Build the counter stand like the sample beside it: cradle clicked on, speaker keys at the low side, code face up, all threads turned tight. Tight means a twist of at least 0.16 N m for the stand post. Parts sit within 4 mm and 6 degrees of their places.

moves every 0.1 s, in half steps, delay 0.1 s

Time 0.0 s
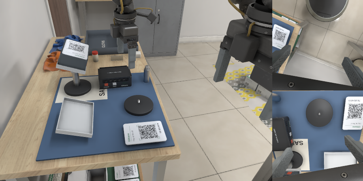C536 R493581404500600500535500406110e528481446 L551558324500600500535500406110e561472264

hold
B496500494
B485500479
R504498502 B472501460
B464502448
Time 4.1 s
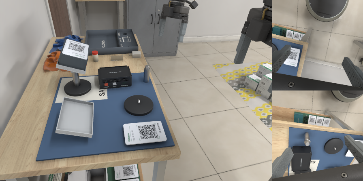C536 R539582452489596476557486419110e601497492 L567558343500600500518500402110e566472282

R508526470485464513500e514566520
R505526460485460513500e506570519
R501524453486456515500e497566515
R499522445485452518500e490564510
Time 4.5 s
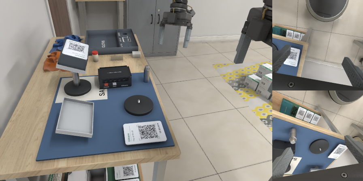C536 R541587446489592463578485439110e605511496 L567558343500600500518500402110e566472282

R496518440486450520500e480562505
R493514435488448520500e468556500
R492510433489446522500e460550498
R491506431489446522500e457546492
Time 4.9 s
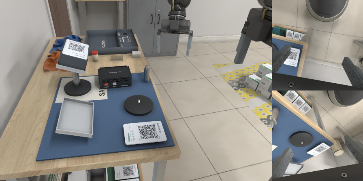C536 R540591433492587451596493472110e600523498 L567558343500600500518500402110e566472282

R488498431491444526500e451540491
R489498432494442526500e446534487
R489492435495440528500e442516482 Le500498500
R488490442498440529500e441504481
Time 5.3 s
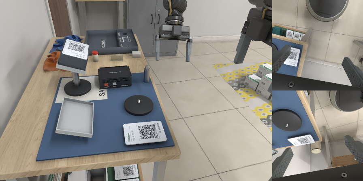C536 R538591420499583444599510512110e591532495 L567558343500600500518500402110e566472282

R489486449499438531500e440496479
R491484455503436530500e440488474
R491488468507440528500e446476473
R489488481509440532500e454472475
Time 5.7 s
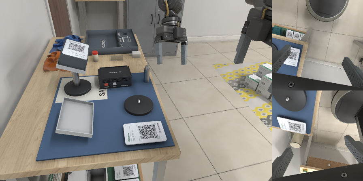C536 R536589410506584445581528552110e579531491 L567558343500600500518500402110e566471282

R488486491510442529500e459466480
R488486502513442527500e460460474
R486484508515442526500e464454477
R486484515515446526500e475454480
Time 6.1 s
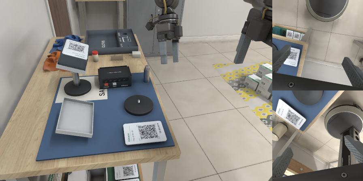C536 R533586409509589455545536581110e569525486 L567558343500600500518500402110e566472282

R484482521516448523500e479448480
R485478527516452521500e484448479
R486476528517454518500e489444481
R485474531517456518500e495446482
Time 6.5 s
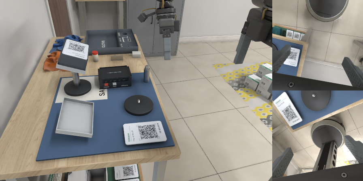C536 R530582413508595469507531595110e565514482 L567558343500600500518500402110e566472282

R486474533518460515500e497448483
R488472532517464513500e499450482
R491472533517468509500e501454486
R491472533517470509500e504458486
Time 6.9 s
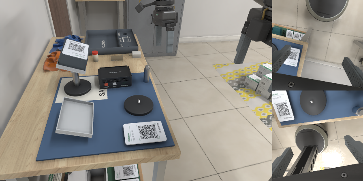C536 R527576420505598482478519596110e564504478 L567558343500600500518500402110e566472282

R493474532514474508500e507462489
R493474532513478507500e510464490
R495476528512480505500e508466491
R498478524511482503500e508470491
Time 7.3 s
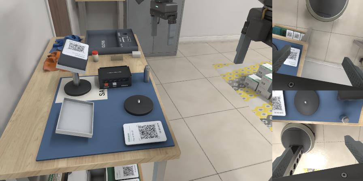C536 R526571427502600492460508591110e566496476 L567558343500600500518500402110e566472282

R498480522509486504500e510474494
R496484518508490502500e509480495
R499488514505492502500e504486495
R499492510505494502500e503490498
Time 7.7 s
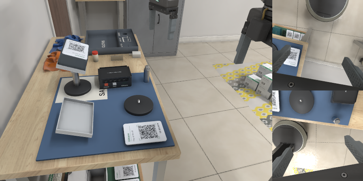C536 R525567431501600498451502587110e568490475 L567558343500600500518500402110e566472282

R501494506503496501500e503492498
hold
R500498500
hold
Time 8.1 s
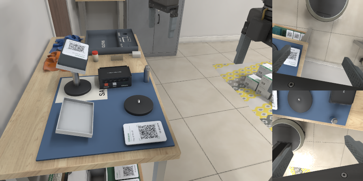C536 R525566432500600500449500586110e568489474 L567558343500600500518500402110e566472282

hold
R497514506
R492532514500500500487
R487550526
R483558530500500500470
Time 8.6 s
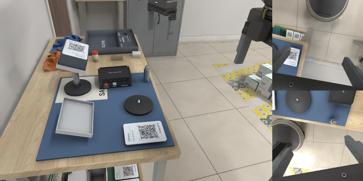C536 R524570434500600500449500586104e568491475 L567558343500600500518500402110e566472282

R482562533
R483560530501500502479
R484558529
R485560531501500502488
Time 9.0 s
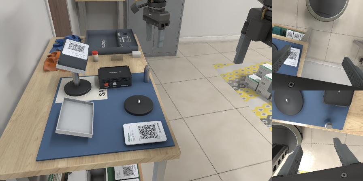C536 R520583441500600500449500586062e566498477 L567558343500600500518500402110e566472282

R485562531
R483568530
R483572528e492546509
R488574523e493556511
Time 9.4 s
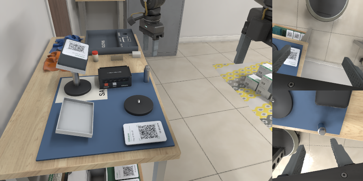C536 R517596447500600500449500586054e564505479 L567558343500600500518500402110e566472282

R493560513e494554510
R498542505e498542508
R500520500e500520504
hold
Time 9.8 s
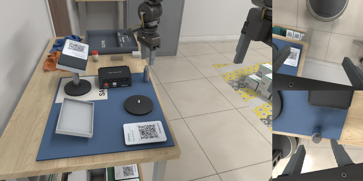C536 R516608450500600500449500586054e562515480 L567558343500600500518500402110e566472282

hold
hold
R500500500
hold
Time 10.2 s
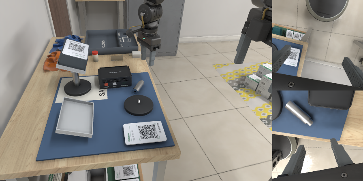C536 R516608449500600500449499586054e563516480 L567558343500600500518500402110e566472282

R499504498490494503500
R497510495478480510500
R495518496465468520492e566548548
R494524497457460526500e582564555
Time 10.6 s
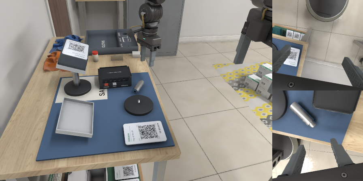C536 R515609449496599491442505581054e566518483 L567558343500600500518500402110e566472282

R493526499454458533491e583558550
R491524496453458538500
R490520494454460544500
R492522493458462547500
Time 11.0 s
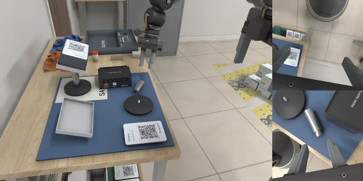C536 R513614448482588456419511557039e581529492 L567558343500600500518500402110e566472282

R491520492465470540500
R490520487478482526500
R493516488489492513500
R497508490
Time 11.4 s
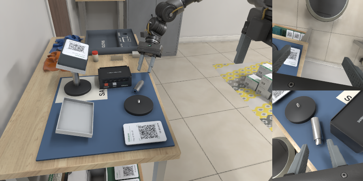C536 R511619446473572436408501540039e586533494 L567558343500600500518500402110e566472282

hold
hold
hold
R494516485
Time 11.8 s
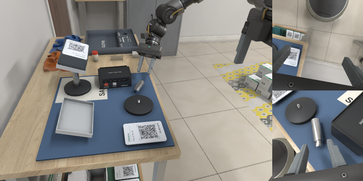C536 R511619445472571435408500540039e586534494 L567558343500600500518500402110e566472282

R488532470
R483544457
R479548454501502502500
R482542460
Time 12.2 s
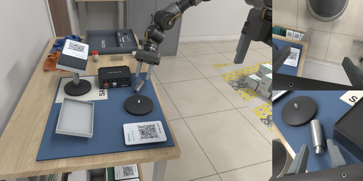C536 R509626439472571435408500540039e581535492 L567558343500600500518500402110e566472282

R488532470
R494514485
hold
hold
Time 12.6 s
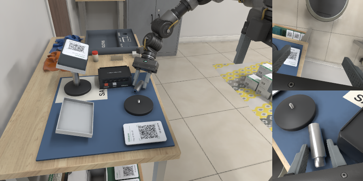C536 R506631434471571435409500540039e574538488 L567558343500600500518500402110e566472282

R502500499500500500493
hold
R500500500500500500493
R500500500500500500493
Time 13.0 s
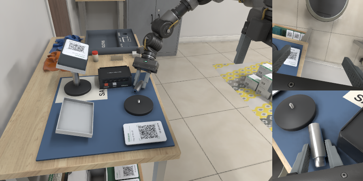C536 R506632434471571435409500541030e574538488 L567558343500600500518500402110e566472282

R500500500500500500493
hold
hold
R500500500500500500493
R500500500500500500504
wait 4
R502480499499500498500
R502458496499502494500
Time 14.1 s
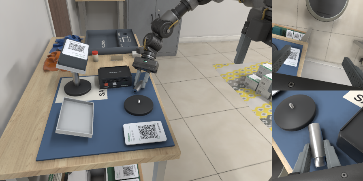C536 R506631434471571435409500540027e574538488 L567558343500600500518500402110e566472282

R506438483496510481500
R513434470495520466500
R511440462494526453500
R506454462496530447500
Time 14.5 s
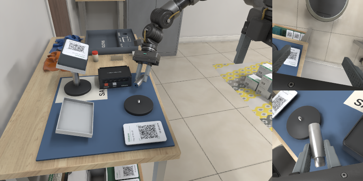C536 R508620430477573436414516549027e577534490 L567558343500600500518500402110e566472282

R502464462496532445500
R501472465498534444500
R500474468500534443500
R498476469503534443500
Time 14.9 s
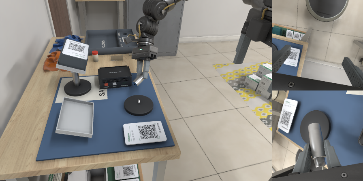C536 R509613423492578438440546566027e570531487 L567558343500600500518500402110e566472282

R497478470506534446500
R495482471506534446500
R493484472508534445500e440484456
R494486473511534446500e441482453
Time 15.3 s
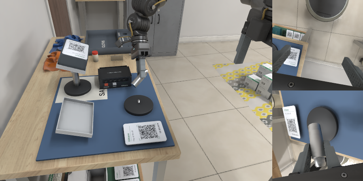C536 R508609417509580441479560578027e560529480 L567558343500600500518500402110e566472282

R497488474514534448500
R499490473516534447500
R499490473518534446500
R498492471519534448500
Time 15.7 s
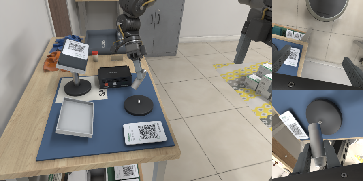C536 R507606412525579445521551583027e549526469 L567558343500600500518500402110e566472282

R498494471522532449500
R499496473523532448500
R499498473526532449500e447492410
R500502472525530451500e452492410
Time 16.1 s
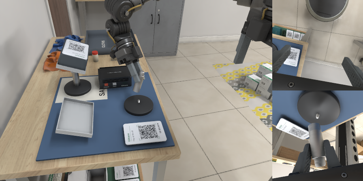C536 R507605406542575449555524580027e537526455 L567558343500600500518500402110e566472282

R500506479520520466500e462498429
R500512488512512480500e477506455
R501512497507504492500
hold
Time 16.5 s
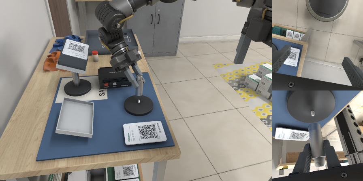C536 R507607403551571452568501573027e530526440 L567558343500600500518500402110e566472282

R500500500500500500500
hold
hold
R502518499
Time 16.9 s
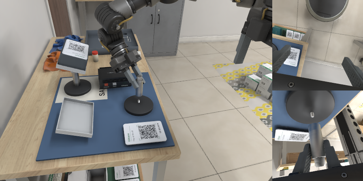C536 R507607403552571452568500573027e529526439 L567558343500600500518500402110e566472282

R503534501
R503538501
R498530501
R499526498
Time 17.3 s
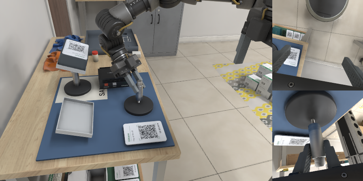C536 R507613403552571452568500573027e529530438 L567558343500600500518500402110e566472282

R502522499
R502512499
hold
hold
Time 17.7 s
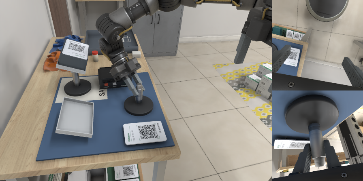C536 R507616403552571452568500573027e529533437 L567558343500600500518500402110e566472282

hold
R502506499500500500511
hold
hold
hold
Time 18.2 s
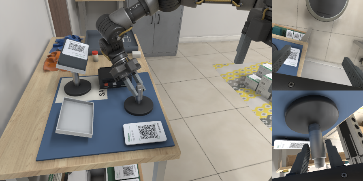C536 R507617403552571452568500573038e529533437 L567558343500600500518500402110e566472282

R500500500505500504500
R502504499515500514500
R500504500523500524500
R499502503525500527500
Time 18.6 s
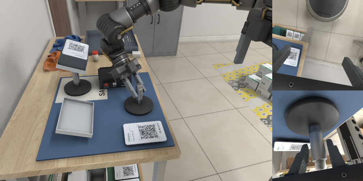C536 R507618402549575455568499573038e530532440 L567558343500600500518500402110e566472282

R499502503526500529500
R498504501526500529500
R496502500527500528500
R498502501526500526500
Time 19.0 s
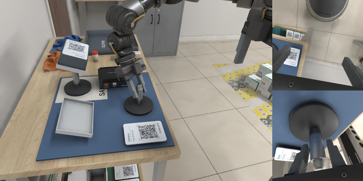C536 R507619403532590470568500573038e535529450 L567558343500600500518500402110e566472282

R498502501526500526500
R497502502526500529500
R497500502525500527500
R499500503524500526500
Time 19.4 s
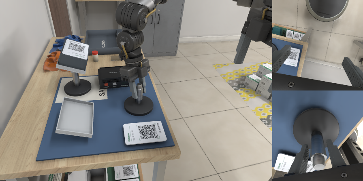C536 R506619403514598488568500573038e536526452 L567558343500600500518500402110e566472282

R498500501518486520500
R500500500509460511500
R500500500502432503500e497486490
R501502502500408500500
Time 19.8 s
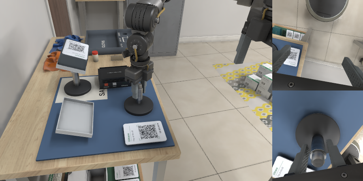C536 R506619404500600500559500581038e535524450 L567558343500600500518500402110e566472282

R500500500500394500500
R502500499500388500500
R502498499500388500500e498482492
R500498500500388500500
